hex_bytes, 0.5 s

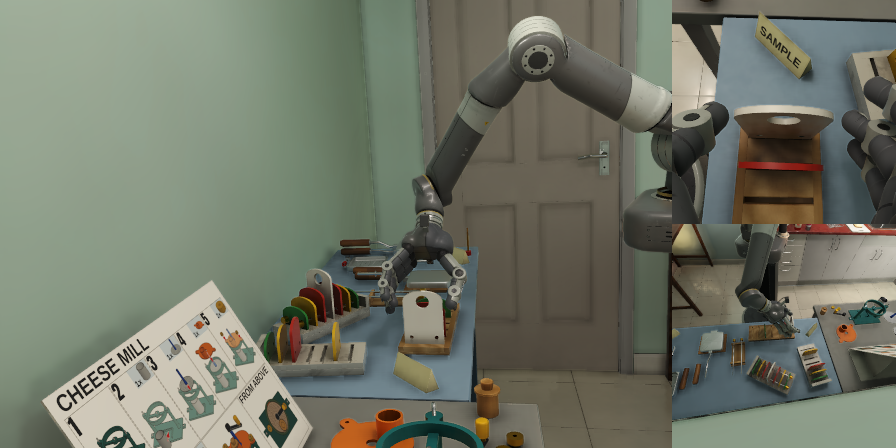R 145 442 1294, -21 70 -69, -96 -2 27, 97, tips 0 -59 176, 30 73 178, 0 61 178, -30 73 178. Base. Camera 1395, -2 20 98, 100 8 0

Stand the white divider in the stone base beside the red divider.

73C8018C38008008005C5800800800800800800800800800800800800800800800
